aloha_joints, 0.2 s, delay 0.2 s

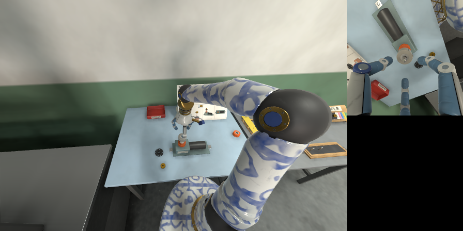R joints 39 16 63 113 -16 60 -93, 425 106 213, 0 1 -100, -56 83 1, 62, tips 0 -39 147, 34 20 146, -34 19 146. Torso joints 537. Base. Camera 20 151 744, 70 1 -71, 1 -100 0
[0.679, 0.288, 1.098, 1.980, -0.280, 1.042, -1.616, 0.44, 0.000, -0.039, 0.147, 0.034, 0.020, 0.146, -0.034, 0.019, 0.146, 0.537, 0.000, 0.000, 0.000]

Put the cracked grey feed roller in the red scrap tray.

[0.582, 0.386, 1.003, 2.064, -0.406, 0.902, -1.514, 0.44, 0.000, -0.039, 0.147, 0.034, 0.019, 0.146, -0.034, 0.019, 0.146, 0.537, 0.000, 0.000, 0.000]
